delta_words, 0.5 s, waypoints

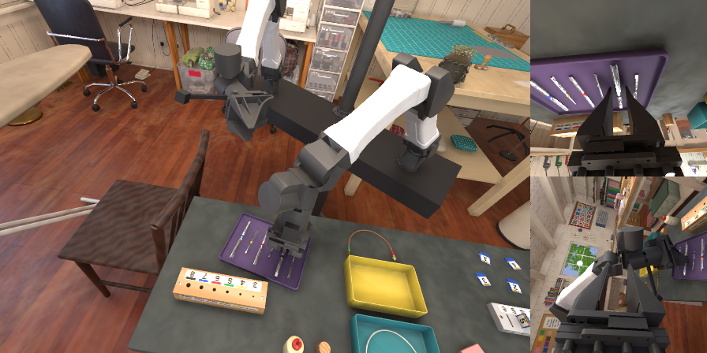R -9 290 404, 52 6 -85, -17 99 -3, 28. L 98 530 280, -14 90 -40, 94 0 -33, 20. Camera 547, 7 72 69, 100 -9 0

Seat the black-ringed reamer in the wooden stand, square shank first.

R right 0 tipaway 0 L left 1 near 1 close 20
